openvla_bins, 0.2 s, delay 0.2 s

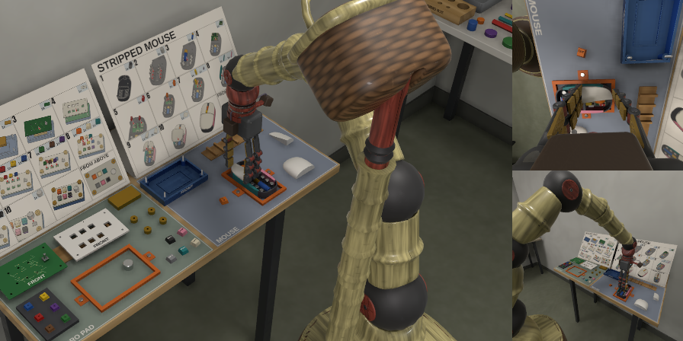R -39 -9 1928, -4 76 65, -72 -47 51, 62. Base. Camera 1327, 6 -74 -67

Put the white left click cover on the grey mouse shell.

128 131 130 128 128 128 108 128 128 128
